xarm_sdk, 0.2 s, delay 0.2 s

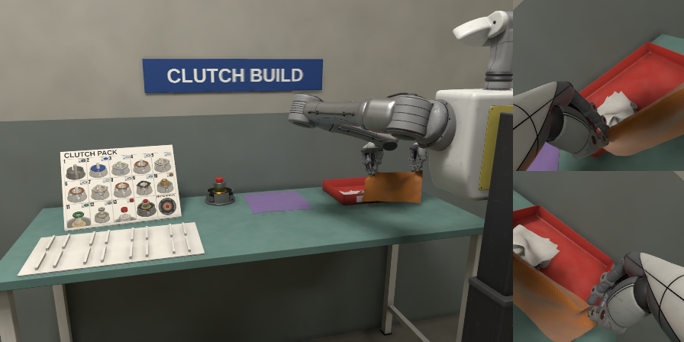R 574 -159 154, 0 0 -100, 100 0 0, 0, tips 18 44 133, 26 59 135, 6 59 134, -11 46 60. L 574 47 154, 0 0 -100, -100 0 0, 0, tips 18 -46 133, 27 -59 136, 6 -54 133, -11 -46 60. Base. Camera -843 885 564, 94 -23 -25, -24 -97 0
right.set_servo_cartesian([573.8, -159.3, 154.0, 179.8, -0.2, 89.8])
right.set_gripper_position(0)
right.move_thumb(17.6, 43.9, 132.7)
right.move_index(25.9, 59.4, 135.4)
right.move_middle(6.4, 59.4, 134.2)
right.move_ring(-10.9, 46.5, 60.5)
left.set_servo_cartesian([573.8, 47.3, 154.4, -179.8, 0.1, -90.0])
left.set_gripper_position(0)
left.move_thumb(17.9, -46.4, 133.4)
left.move_index(26.6, -58.8, 136.3)
left.move_middle(6.1, -54.1, 133.3)
left.move_ring(-10.7, -46.4, 60.1)
base.move(0.0, 0.0, 0.0)

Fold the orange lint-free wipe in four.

right.set_servo_cartesian([573.8, -159.4, 154.0, 179.8, -0.2, 89.8])
right.move_thumb(17.5, 49.4, 130.7)
right.move_index(24.6, 53.9, 133.5)
right.move_middle(6.0, 57.0, 133.3)
right.move_ring(-10.9, 46.5, 60.6)
left.move_thumb(18.8, -54.9, 130.8)
left.move_index(24.1, -51.2, 132.9)
left.move_middle(6.0, -53.3, 132.4)
left.move_ring(-10.7, -46.5, 60.0)
base.move(0.0, -0.1, 0.0)
